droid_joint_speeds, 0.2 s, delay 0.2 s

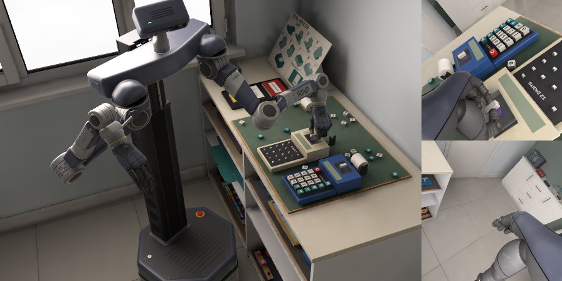R joints 104 69 -36 129 94 -109 15, 276 -365 320, 1 0 -100, 100 1 1, 96, tips 15 -12 123, 21 106 124, 4 106 125, -13 107 122, -28 104 102. L joints 5 62 80 77 -31 -111 -104, 441 417 78, -14 -9 -99, -83 56 7, 2, tips 19 -34 107, 18 -56 108, 6 -45 63, -10 -43 56, -22 -42 51. Torso joints 591. Base. Camera 1314 -1035 1406, -56 55 -62, 73 68 -7

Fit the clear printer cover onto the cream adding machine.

[0.00, -0.01, 0.00, 0.00, 0.00, 0.00, -0.01, 0.00, 0.000, 0.000, 0.000, 0.000, 0.000, 0.000, 0.000, 0.000, 0.000, 0.000, 0.000, 0.000, 0.000, 0.000, 0.000, 0.07, 0.02, 0.12, -0.02, 0.05, -0.03, -0.13, 1.00, 0.000, 0.000, 0.000, 0.000, 0.000, 0.000, 0.000, 0.000, 0.000, 0.000, 0.000, 0.000, 0.000, 0.000, 0.000, 0.001, 0.000, 0.000, 0.00]
